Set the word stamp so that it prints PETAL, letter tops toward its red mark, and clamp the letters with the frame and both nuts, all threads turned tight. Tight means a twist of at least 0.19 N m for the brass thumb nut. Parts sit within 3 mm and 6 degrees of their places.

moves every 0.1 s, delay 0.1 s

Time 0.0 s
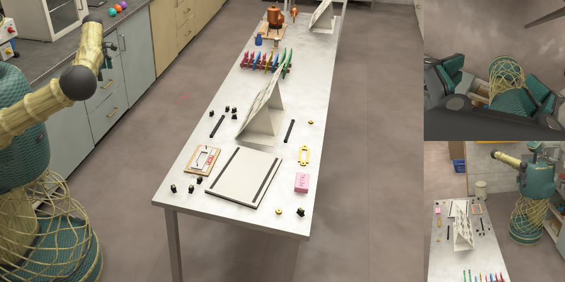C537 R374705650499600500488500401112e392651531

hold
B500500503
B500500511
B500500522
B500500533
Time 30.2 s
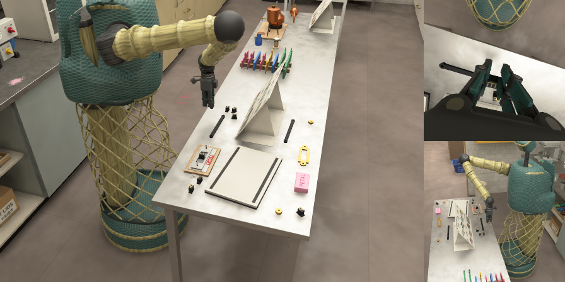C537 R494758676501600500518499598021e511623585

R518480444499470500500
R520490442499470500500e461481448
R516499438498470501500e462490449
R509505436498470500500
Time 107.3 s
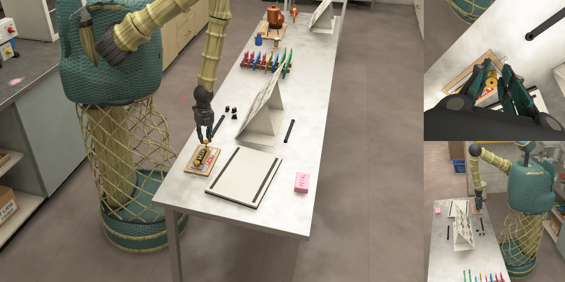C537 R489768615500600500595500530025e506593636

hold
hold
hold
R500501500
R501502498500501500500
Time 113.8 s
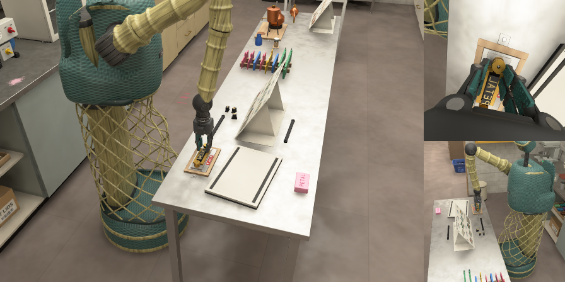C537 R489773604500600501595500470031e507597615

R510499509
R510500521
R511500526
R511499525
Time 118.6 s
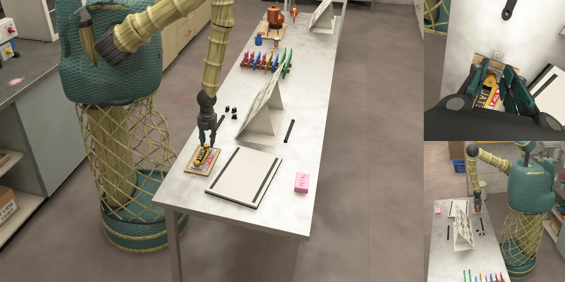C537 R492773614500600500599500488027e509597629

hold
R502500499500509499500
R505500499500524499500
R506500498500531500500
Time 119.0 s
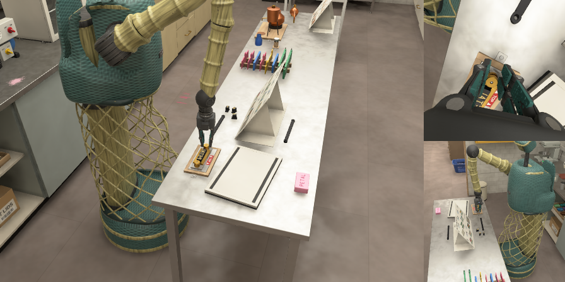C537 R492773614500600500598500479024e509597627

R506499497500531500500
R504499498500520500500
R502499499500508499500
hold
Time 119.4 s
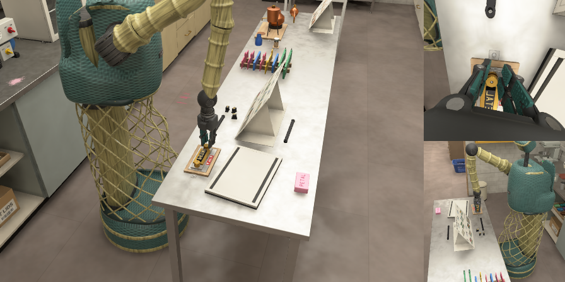C537 R493773613499600500588501452025e508596622

hold
R503499499500513500500
R505499498500524500500
R505500496500528500500
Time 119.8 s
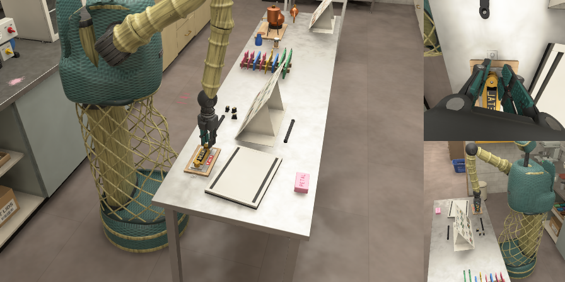C537 R494773613499600500581501441025e507596620

R504500496500526499500
R504500498500516499500
hold
hold
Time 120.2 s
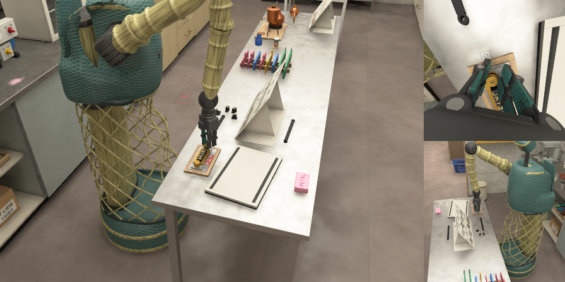C537 R494773612499600501561501421025e506596614

R500500500500500500500
hold
hold
hold
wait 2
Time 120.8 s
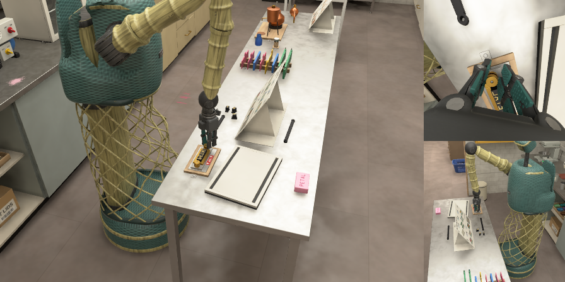C537 R494773612499600501561501421024e506596614

hold
hold
R500500500500500500510
hold
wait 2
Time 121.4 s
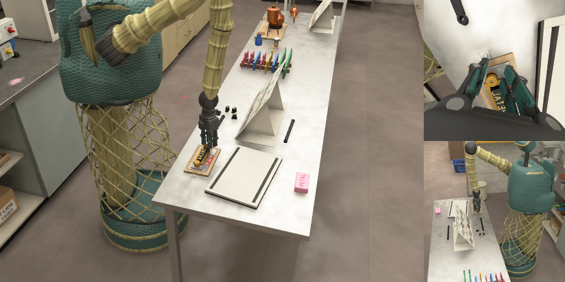C537 R495773612499600501561501421035e506596614

hold
R500496500
R501491500499501499500
R501482500
R501472501500501500540
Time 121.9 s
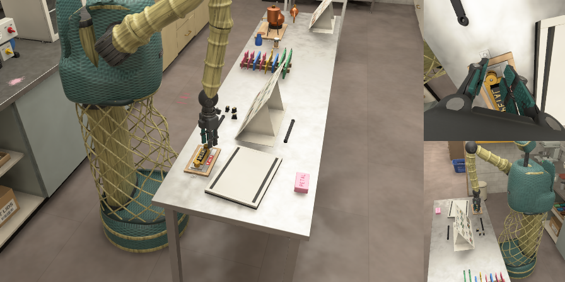C537 R495769612500600500560500420035e504592615

R501461500500500500540
R500452499500500500540
R499452500500500500540
R499458500500500501519
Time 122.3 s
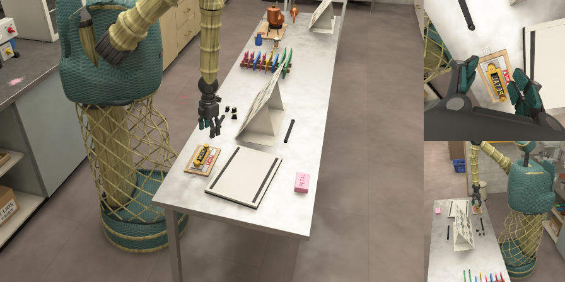C537 R495753612501600500560500420081e492577614

R500470500
R501482500
R501491500500500500500
hold
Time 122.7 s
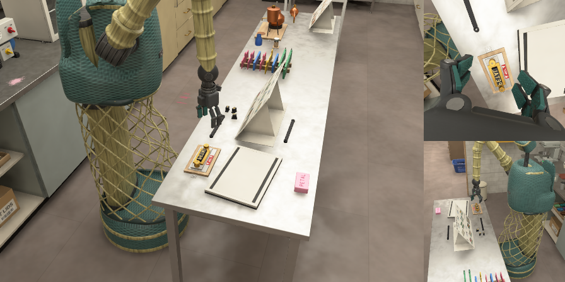C537 R495741612500600500560500420089e477564613

hold
hold
hold
hold
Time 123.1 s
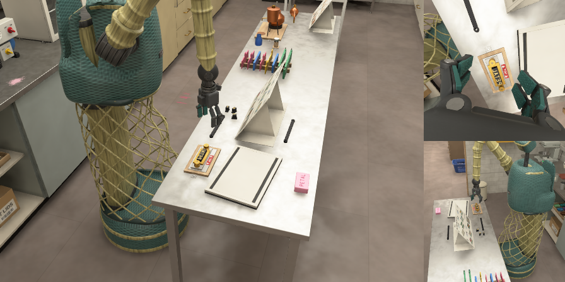C537 R495741612500600500560500420089e477564613

hold
hold
hold
hold
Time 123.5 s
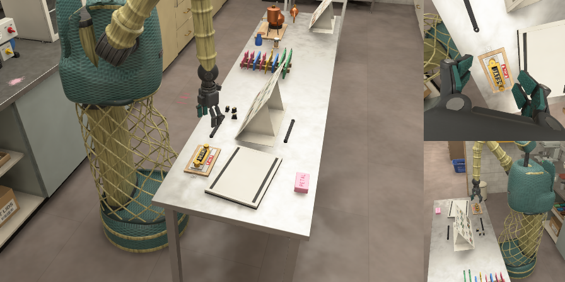C537 R495741612500600500560500420089e477564613

done
